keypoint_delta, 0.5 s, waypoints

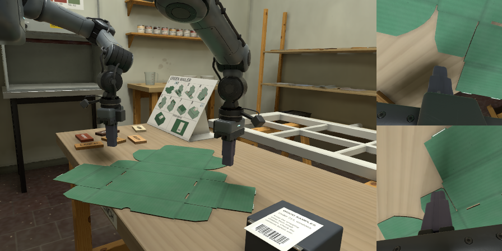R 120 273 767, -1 100 0, -56 0 -83, 0. L -254 272 926, 0 100 0, -25 0 -97, 0. Camera 339, 0 22 98, 100 -2 0

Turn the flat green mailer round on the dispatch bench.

R527499514502501501505501499 L482500482503500495498500505
